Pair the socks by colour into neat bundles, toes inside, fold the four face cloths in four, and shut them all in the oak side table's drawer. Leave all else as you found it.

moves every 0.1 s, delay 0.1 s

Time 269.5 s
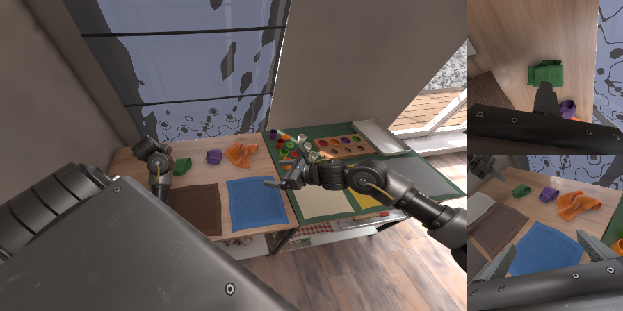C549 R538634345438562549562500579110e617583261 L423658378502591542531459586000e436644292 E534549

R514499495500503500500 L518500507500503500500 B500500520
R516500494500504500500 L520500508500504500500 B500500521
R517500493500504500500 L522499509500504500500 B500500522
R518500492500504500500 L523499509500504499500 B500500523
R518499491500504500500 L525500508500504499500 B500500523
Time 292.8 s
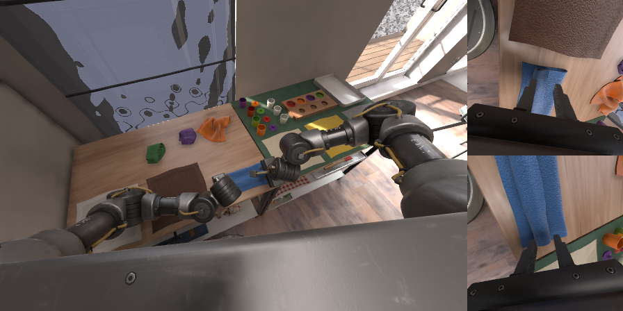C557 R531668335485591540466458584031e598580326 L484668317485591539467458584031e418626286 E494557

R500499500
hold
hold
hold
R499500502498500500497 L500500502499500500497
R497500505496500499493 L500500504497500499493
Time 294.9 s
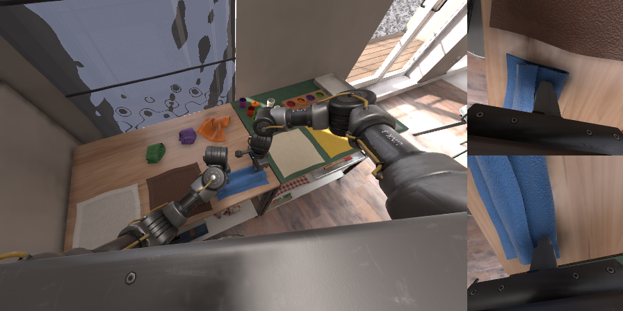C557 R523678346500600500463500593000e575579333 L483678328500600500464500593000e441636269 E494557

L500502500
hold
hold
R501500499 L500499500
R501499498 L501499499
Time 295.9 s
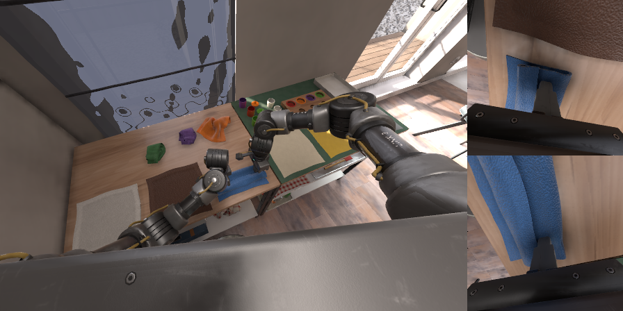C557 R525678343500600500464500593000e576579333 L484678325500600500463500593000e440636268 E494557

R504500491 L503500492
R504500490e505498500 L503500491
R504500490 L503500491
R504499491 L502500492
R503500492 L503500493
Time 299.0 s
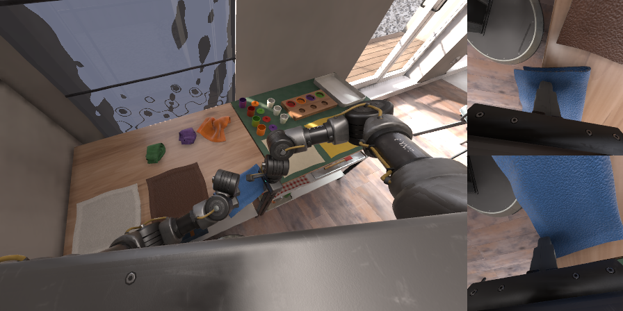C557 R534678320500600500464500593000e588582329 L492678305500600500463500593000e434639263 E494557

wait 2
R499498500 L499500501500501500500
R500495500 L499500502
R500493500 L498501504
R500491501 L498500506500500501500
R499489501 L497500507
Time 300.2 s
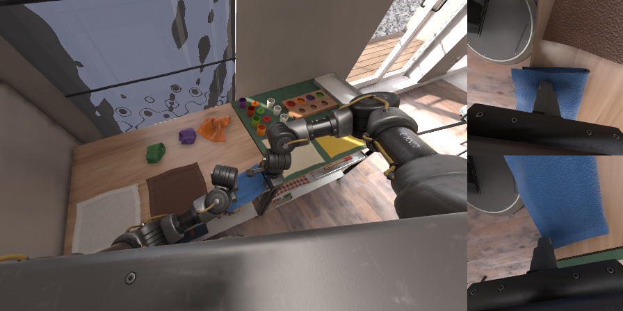C557 R533670321500600500464500593000e588577331 L490678311499600500464500593000e436638264 E494557

R496489505e494485506 L497499509
R495489506500499500520e493485506 L497500509
R494489507e493487505 L497500509
R494490507500500500512 L497500509
R494490508 L496500509
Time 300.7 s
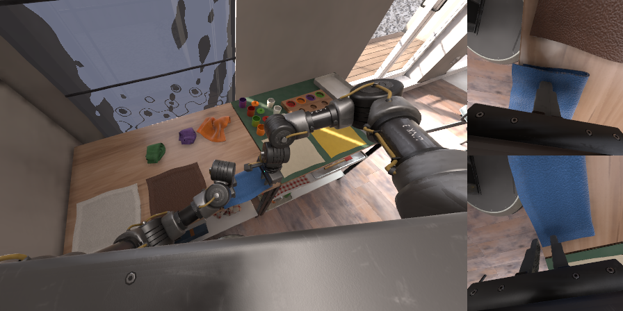C557 R531664325500600500463500593025e585570334 L489678315500600500464500593000e437637266 E494557

R493491508499500500505e492486505 L496500509
R492491509e490486505 L497500509
R491492509500500500503e491490504 L497500509
R492493509e493496502 L497500507
R494494508 L497500506
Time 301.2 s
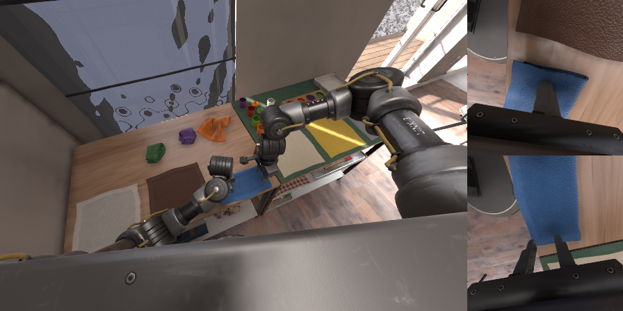C557 R527659329500600500463500593033e581565336 L487678320500600500464500593000e438637267 E494557

R495495506 L498500505
R497497504 L499500504
R498499502
R499500501500500500503
R500500500
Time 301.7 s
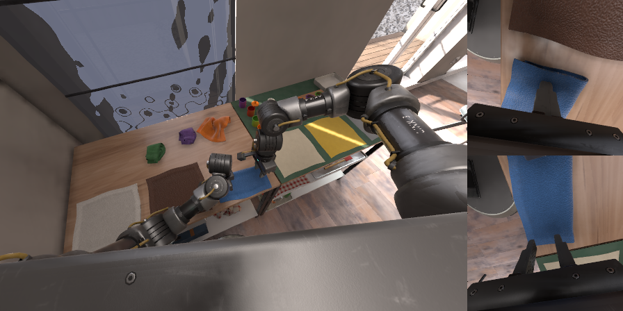C557 R525658331500600500463500593033e580564336 L487678321500600500464500593000e439637268 E494557

hold
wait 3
R500498500 L500498500
R500492500e499492500 L500492500e500492500
R500484500e499483500 L500484500e501483500
R500477500e499476500 L500477500e500477500
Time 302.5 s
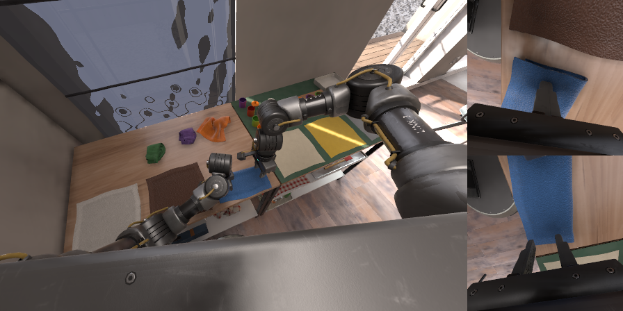C557 R525658331500600500463500593036e580562336 L487678321499600500464500593000e439635268 E494557

R500472499e500474501 L500472499e498476503
R500473500e500475500 L500473499e498477503
R500476500e500477500 L500476500e499478501
R500479500e499479500 L500479500e501479499
R500479499e499480500 L500480500e501479499
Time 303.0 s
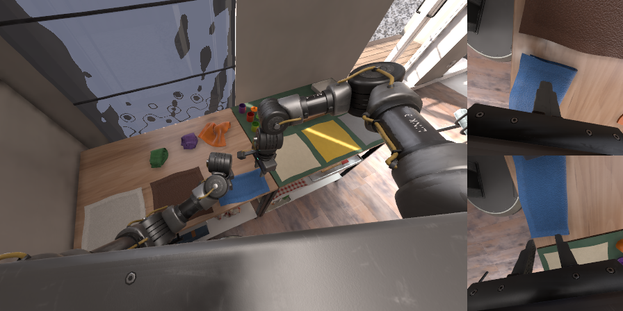C557 R525656331500600500463500593036e580561336 L487676321499600500464500593000e438635269 E494557

R500480499e499480500 L500480500e501478500
R500480500e499480500 L500480500e501478499
R500484500e499482500 L500483500e503479497
R500490500 L500490500e502486497
hold
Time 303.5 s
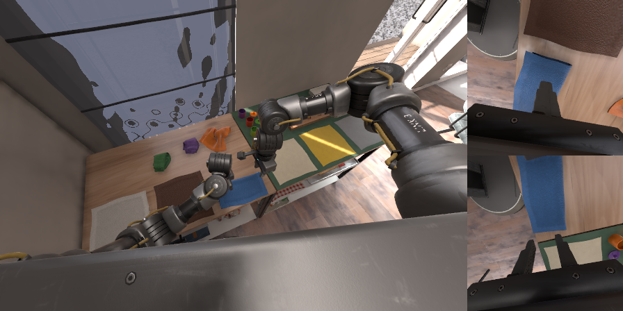C557 R525658331500600500463500593036e580563336 L487678321500600500464500593000e439636268 E494557

hold
hold
hold
hold
B500500502
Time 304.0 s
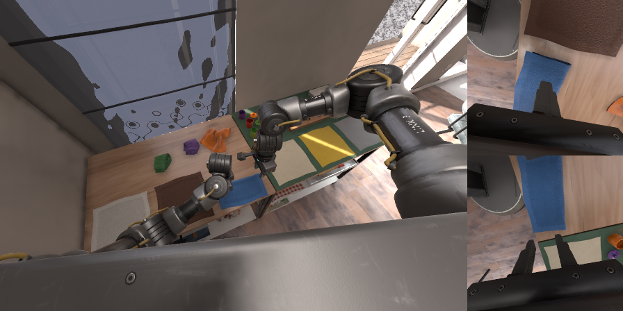C557 R525658331500600500463500593036e580564336 L487678321500600500464500593000e439637268 E494557

B500500510
B500500523
B500500539
R497500500 L498500499 B500500553
B500500564
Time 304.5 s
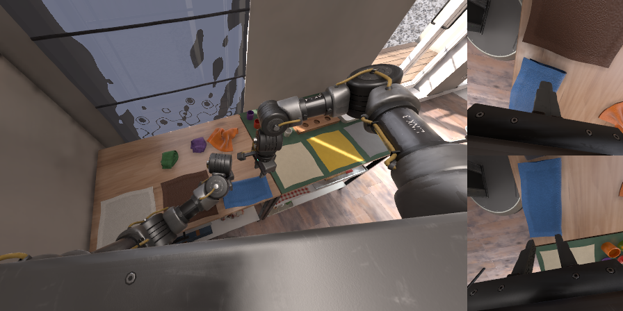C557 R525658331500600500463500593036e579564336 L486678321499600500464500593000e438637268 E494557

B500500571
B500500574
L500500500 B500500576
B500500573
B500500568
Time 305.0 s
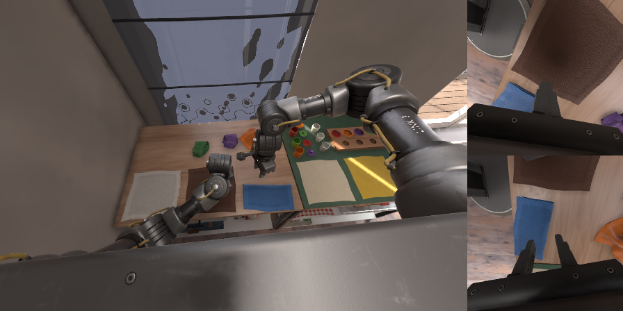C557 R525658331500600500463500593036e579564336 L486678321500600500464500593000e439637267 E494557

B500500560
B500500549
L501499500 B500500536
B500500521
R502500500 L502499500
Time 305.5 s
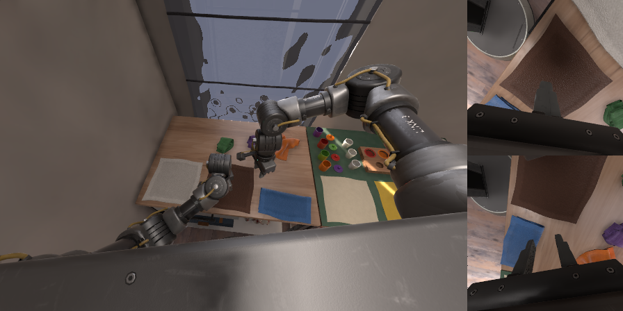C557 R525658331500600500463500593036e580564336 L486678321500600500464500593000e439637268 E494557

hold
hold
hold
hold
R498503500500502500500 L496500503500502500522
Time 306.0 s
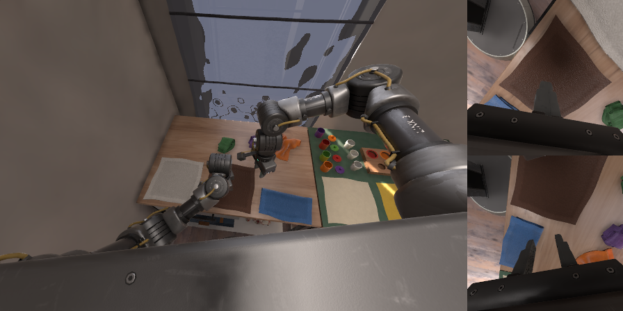C557 R525658331500600500463500593036e580564336 L487678321500600500464500593000e439637268 E494557

R497508500500504500500 L493501507500504500534
R494515500500508500500 L488502512500507500500
R492521500500510500500 L485504515500510500500
R491527500500513500500 L481507519500512500500
R491529500500514500500 L481509519500513500500
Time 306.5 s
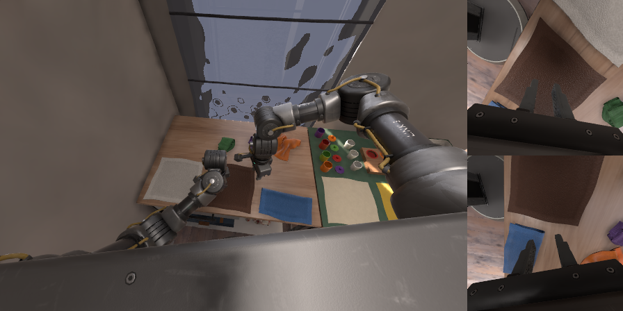C557 R522667331500600500477500597036e576571335 L480680328500600500477500597034e439637268 E494557

R494520500500510500500 L487507513500509500500e505501495
L496503504500504500500e504503492
R500500500501501500500 Le504503491
hold
Le505502492
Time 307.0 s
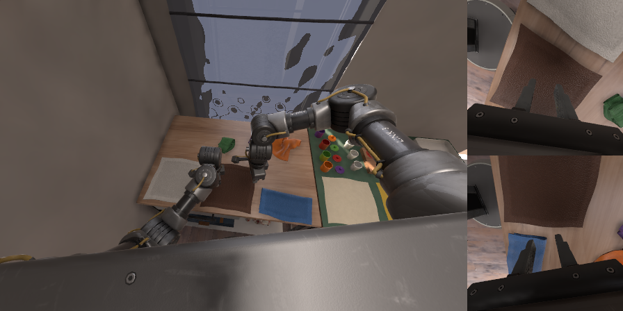C557 R520672332500600500486500599036e574575335 L477682331500600500485500599034e441637265 E494557

R498506500500503500500 L496503503500503500500
R496520500500509500500 L490510509500508500500
R494532500500514500500 L487517514500513500500
R494537500500516500500 L487520514500516499500
R494538500500515500500e489526491 L489522512500515499500
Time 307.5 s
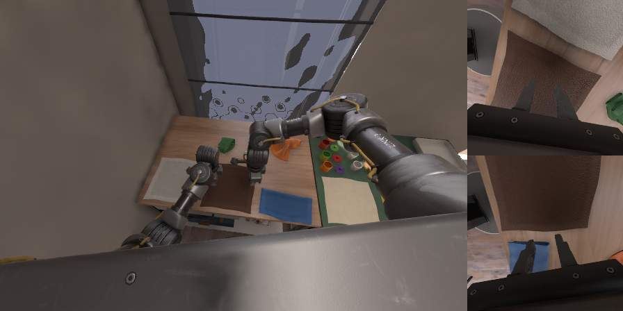C557 R518683331500600500503500600036e571584332 L473688335500600500501500600034e444637264 E494557

R496538499500512500500e490523491 L491523508500513500500
R497536499501508500500 L494525506501509500500
R498533500 L496526504501505500500
R499527500 L497525502
R500519500 L498519502
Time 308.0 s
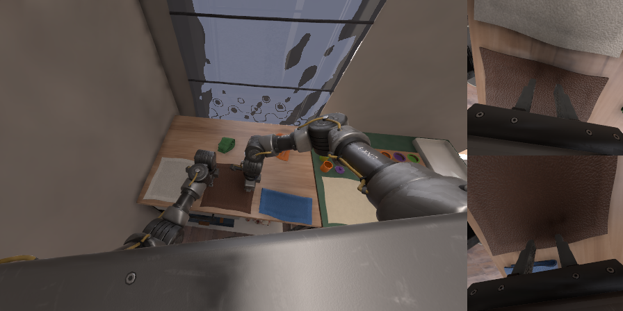C557 R517701331500600500515500599036e566595327 L470701338500600500515500599034e445637265 E494557

R500512499 L499512501
R500505500 L500505500
hold
L500500500
R500500500
hold
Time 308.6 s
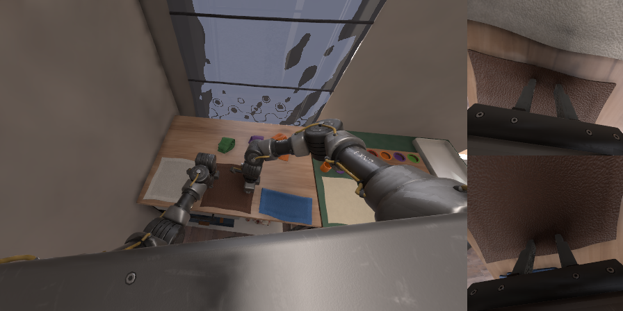C557 R517704331500600500515500599036e566597326 L470704339500600500515500599034e446637266 E494557

L500500500
R500501499 L500501500
hold
R500501500
hold
hold
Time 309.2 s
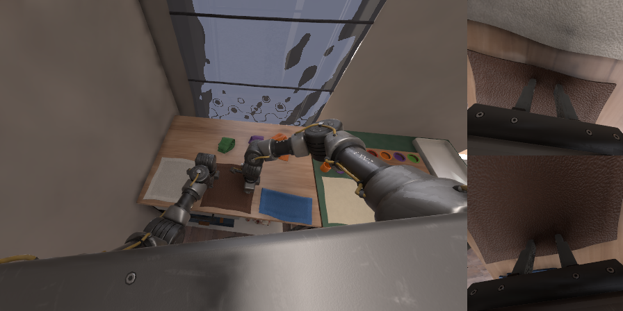C557 R517704331500600500515500599036e565597326 L470704339500600500515500599034e446636266 E494557

hold
L500501500
R500501500
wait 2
R500500500500500500497
hold
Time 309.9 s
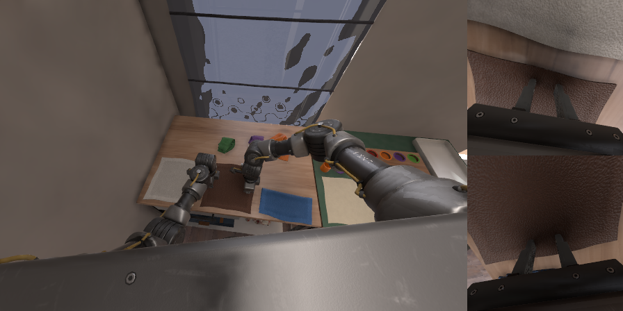C557 R517704331500600500515500599036e565597326 L470704339500600500515500599034e446636266 E494557

hold
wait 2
L500501500
R500501499 L500502500
hold
R500501500
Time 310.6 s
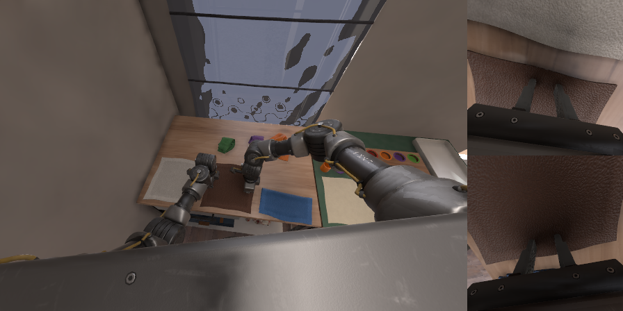C557 R517705331500600500515500599033e565597326 L470705339500600500515500599034e446636266 E494557

hold
hold
R500501500500500500494 L500501500500500500493
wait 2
L500501500500500500504
hold
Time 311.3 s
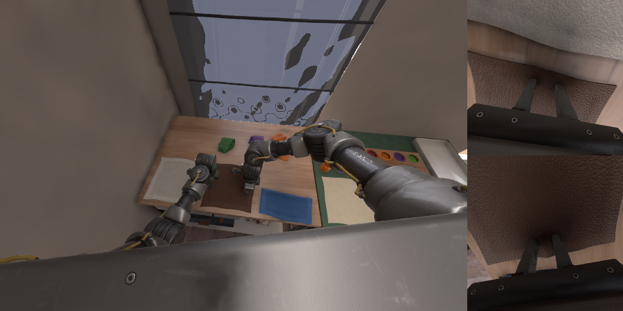C557 R517705331500600500515500599028e565597326 L470705339500600500515500599034e446636266 E494557

hold
hold
hold
R500500500500500500495 L500501500500500500494
hold
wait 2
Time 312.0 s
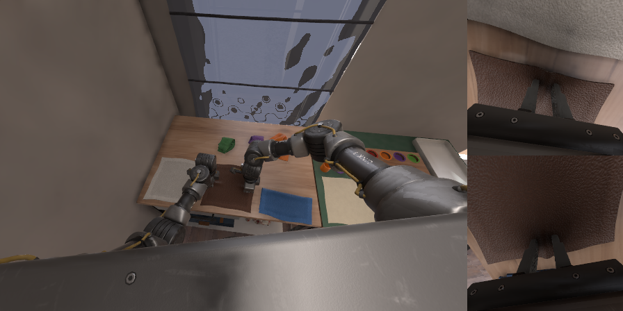C557 R517705331500600500515500599023e565597326 L470705339500600500515500599022e446636266 E494557

R500501500500500500495 L500501499500500500496
hold
hold
hold
R500500500500500500495 L499501500499500500494
hold
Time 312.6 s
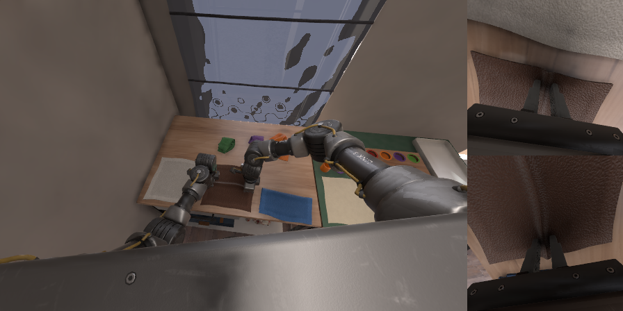C557 R517705331500600500515500599013e565597326 L470705339500600500515500599013e446636266 E494557

hold
hold
R500501500500500500494 L500501500500500500494
R500501500500500500494 L500501500500500500494
hold
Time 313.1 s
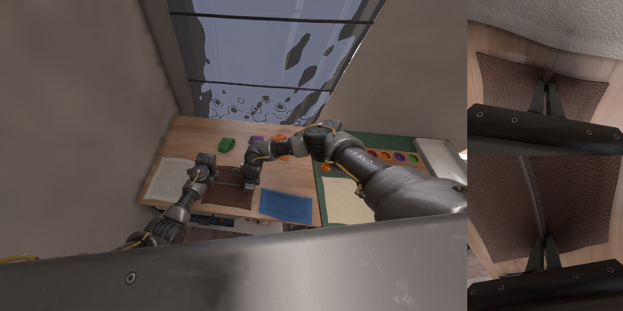C557 R517705331500600500515500599006e565597326 L470705339500600500515500599005e446636266 E494557

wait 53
R500497500 L500497500
R500492501 L500492500
R501485501 L500486500
R501480501 L500480501
R501475502499500500500 L500475502
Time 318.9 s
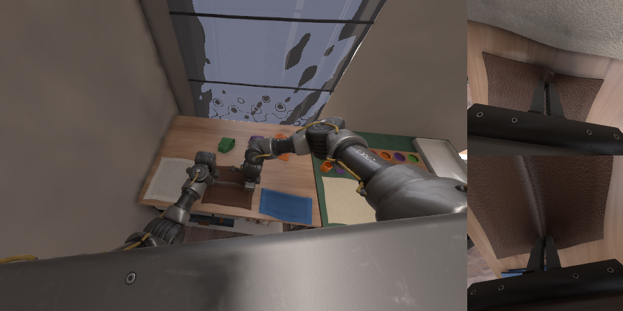C557 R517699331500600501515499599006e567594327 L470699339500600500515500599005e445637266 E494557

R500472504 L500472503500499501500
R501471505500500500500e505480509 L500471504501499501500
R501472506502500500500e505480509 L500472506502500500500
R502473509503500499500e504480508 L501473509504500499500
R503474512505500499500 L502474512505500499500
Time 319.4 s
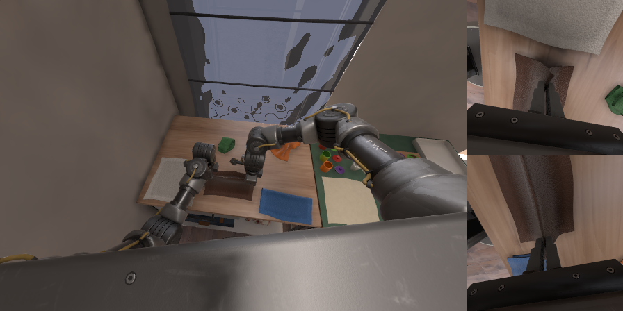C557 R518685334500600502515498599006e570585331 L470685342500600503514497599005e443636267 E494557

R503475516505500499500 L502475516505500499500
R503476519505500499500 L502476520505500500500
R503479520505500499500 L503478520505500500500
R503483518505500499500 L502482518505500500500
R502488513 L502488513
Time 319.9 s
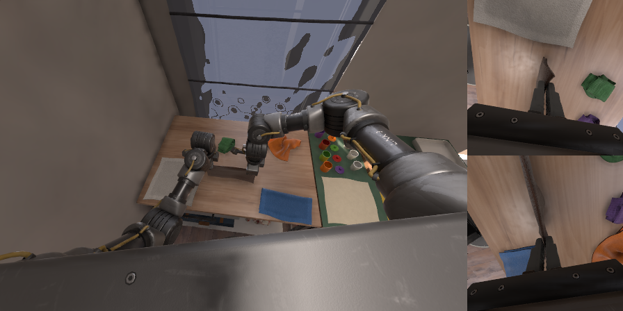C557 R519674343502599511515488598006e572577334 L471674350501599512514488598005e443634273 E494557

R502491509502500499500 L501491510502500499500
R501496504
R500498502501500500500 L500499501501500500500
hold
hold
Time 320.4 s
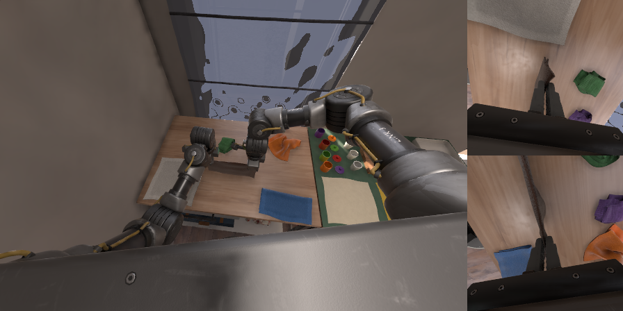C557 R520672346502599513515486598006e572575334 L472672353502599514514486598005e444633275 E494557

hold
R500503498 L499503498
R500507495502500500500 L499506496502500500500
R499511491503500499500 L498511492503500500500
R499514488504499499500 L498514488504500499500
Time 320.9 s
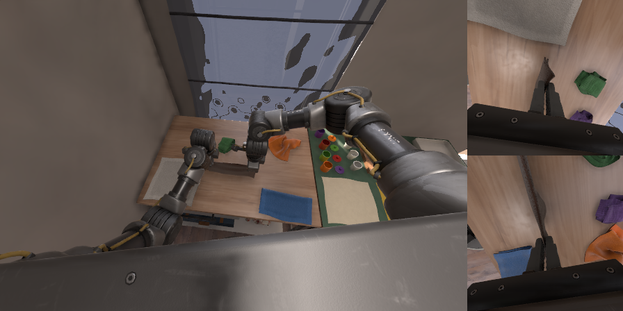C557 R519674344502599516515484598006e572577334 L471674351502599516514484598005e442634272 E494557

R498516484505499499500 L497516484505500499500
R498516481507500499500e491514496 L497517481507500499500
R497515478508500499500 L497515478508500499500
R496514476508500499500 L496514476508500499500
R497514475507500498500 L496513476508500499500
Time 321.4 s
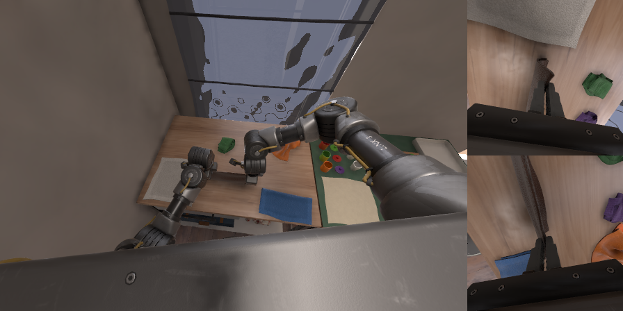C557 R518682334504596527514473595006e567585331 L470682342504596527514473595005e436640257 E494557

R497514475508500498500 L496514475507500499500e475508469
R497514476508500499500 L496515476507500499500e472506472
R497515476508500499500 L496516477508500499500e472503474
R497516478507500499500 L496516478508500499500e473501477
R497516478507500499500 L496516478507500499500e472499481
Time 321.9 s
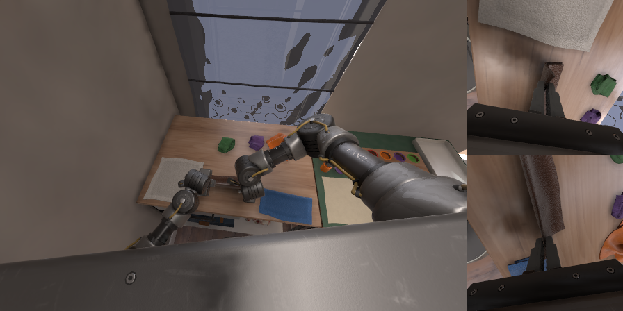C557 R516689322506592539513460591006e557596326 L468689330506592540513460591005e423643243 E494557

R497517477507500498500e469520484 L497517477507500499500
R497516477508500498500e463517483 L497516478507500499500
R496516478508500499500e463518480 L496516478508500499500
R497515478507501499500e456512480 L496515478507500499500
R498514479506501499500e449505480 L497513480507500499500
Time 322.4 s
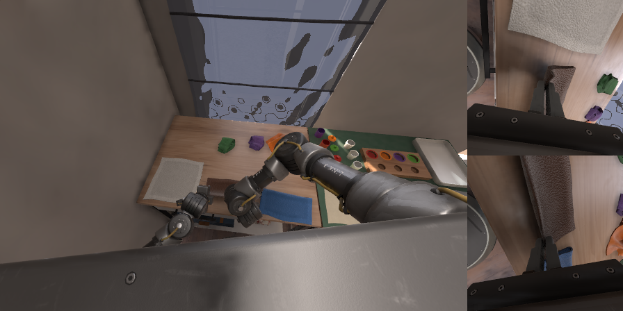C557 R514698311507586551512449585006e540605317 L467698318507586551512449585005e410641235 E494557

R498511484506500499500e451500480 L497511483506500499500
R498509488504500499500e466501482 L497509487504500500500
R499506492502500499500e480502487 L498506492503500500500
hold
hold
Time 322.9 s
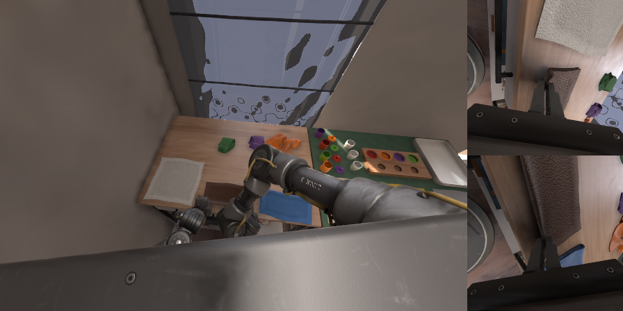C557 R514702305508582556512443581006e524606310 L466702312508582557512443581005e407641231 E494557

hold
R500500500
hold
R500500500501500500505 L500500500500500500506
L500499500
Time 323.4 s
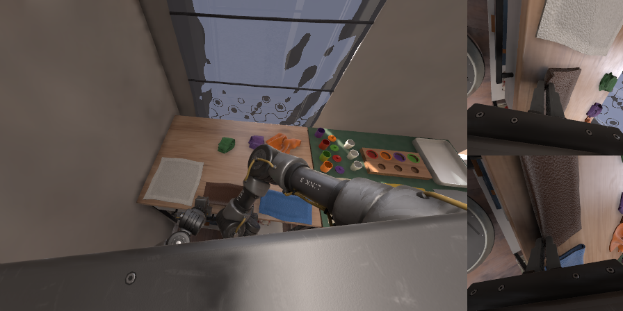C557 R513702305508582556512443581006e524606310 L466702312509582557512443581005e407641231 E494557

R500499500500500500516 L500499500500500500517
hold
R500499500 L500499499
hold
hold
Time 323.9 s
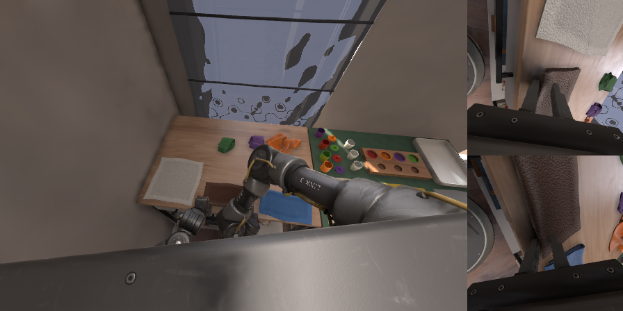C557 R513701305508582556512443581022e524606310 L465701312509582557512443581022e407640230 E494557

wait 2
R500497497498500500500 L500498498498500500500
R500494494496500500500 L500495496496500501500
R499490492493501501500 L499491493492500501500
R499487492490501501503 L499487492489500501500
R499483493487500502500 L499483493487500502500
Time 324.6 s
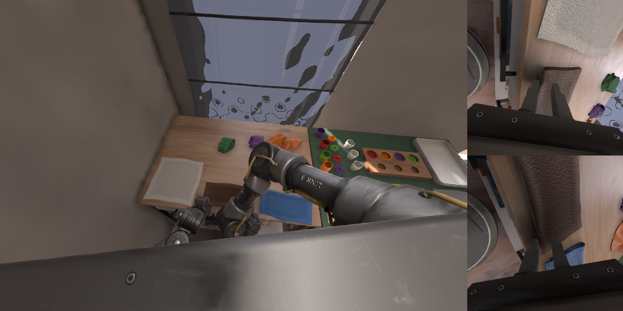C557 R513699303508586550513449585022e526602315 L465698310508586550513449585022e407640231 E494557

R500480495486500502505 L500480495486500502505
R500478499485500502500 L501478500486500502500
R501476504486500502504 L501476503486500502504
R501475509486500502500 L501475508486500503500
R502475513486500502500 L502474512486500502503
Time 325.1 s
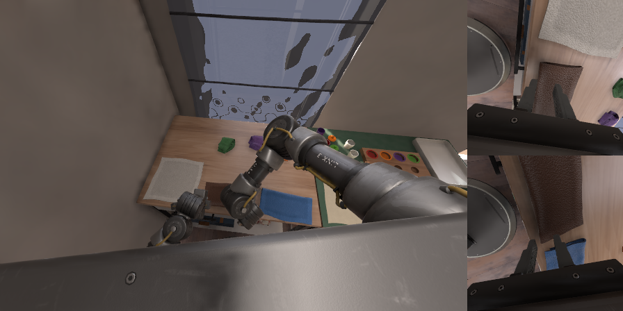C557 R513688302505596528514471595031e540587328 L465687310505596528514472595030e417643235 E494557

R502476515488500502500 L502476516488500502500
R502479516490500502504 L503479516490500502500
R502484512492500501500 L502484513492500502500
R501489509495501501500 L501489509495499501500
R500494505 L500494505
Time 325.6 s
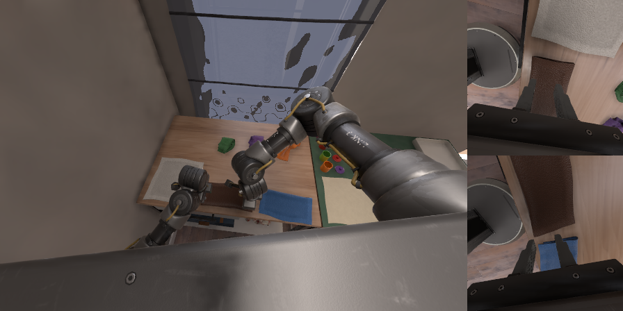C557 R514677309502599510514490598035e554576335 L466677316501600510515490598033e427642248 E494557

R500498502499500500500 L500498501499500500500
hold
L500500500
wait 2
B500500501
B500500510
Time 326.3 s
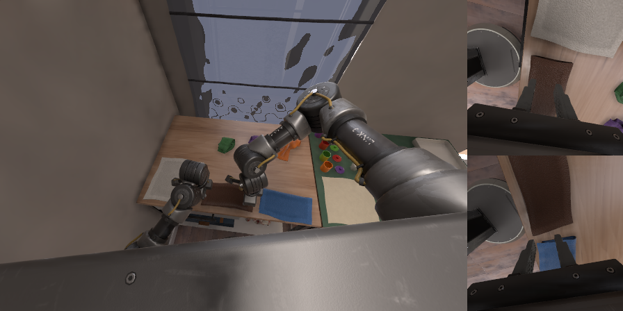C557 R514676310502600509515491598035e555575335 L466676317501600508514492599033e428642249 E494557

B500500527
R499500500 L499500500 B500500546
B500500558
B500500563
L499500499 B500500559
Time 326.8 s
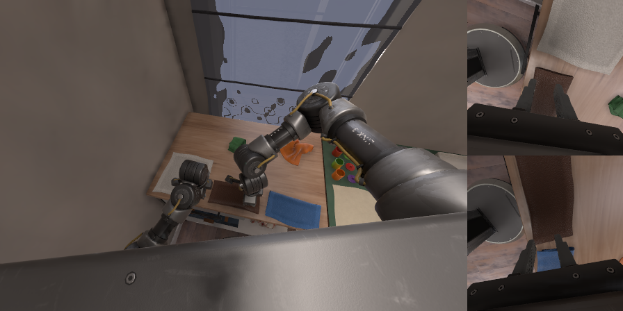C557 R514676310502600509515491599035e552575336 L466676317501600508514492599033e427642247 E494557

B500500549
B500500534
B500500515
R501500500 L502500501
hold
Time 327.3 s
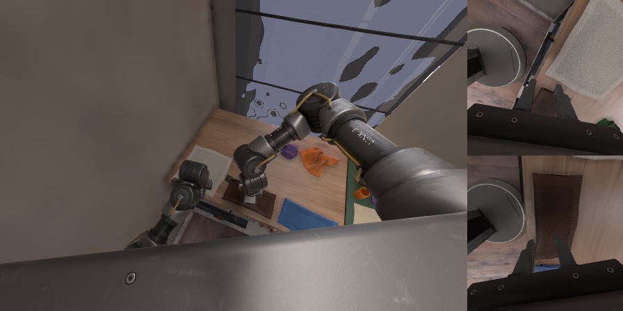C557 R514676310502600509515491598035e555575335 L466676317501600509514491599033e428642249 E494557

hold
hold
hold
B500500501
B500500511
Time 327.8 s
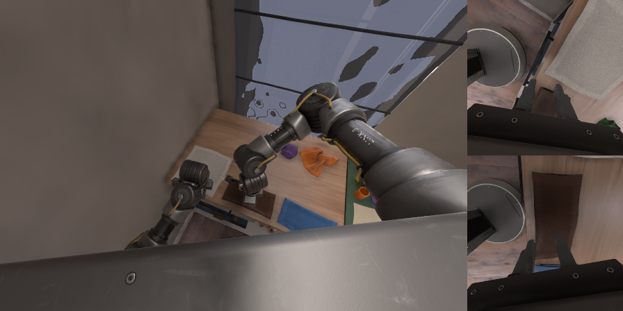C557 R514676310502600509515491598035e555575335 L466676317501600508514491599033e428642249 E494557

B500500528
R499500500 B500500545
B500500551
L498500499 B500500545
B500500528
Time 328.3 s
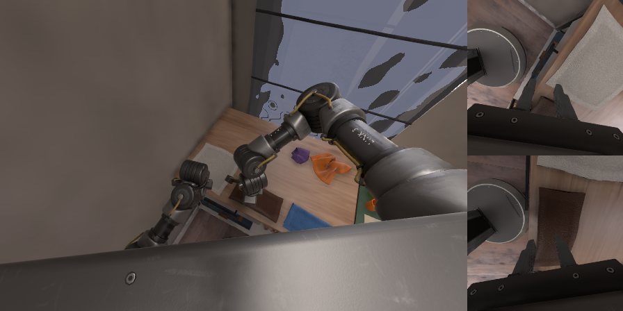C557 R514676310502600509515491599035e554575336 L466676317501600508514491599033e428642248 E494557

hold
R503500500 L503500501
L502500501
hold
hold
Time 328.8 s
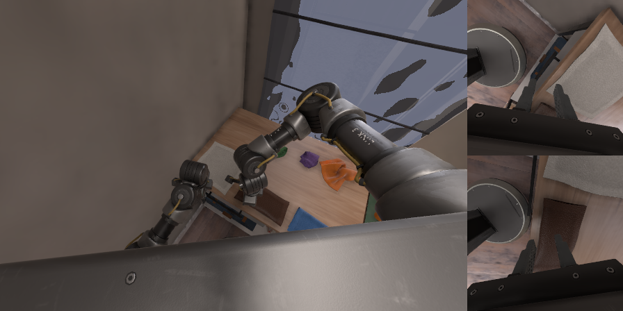C557 R514676310502600509515491598035e555575335 L466676317501600508514491599033e428642249 E494557

hold
R500504500e500504500 L500504500e500504500
R501512500e500512500 L501512500e500512500
R501521500e500521500 L501521500e500520499
R500526500e500525499 L500526500e501523499
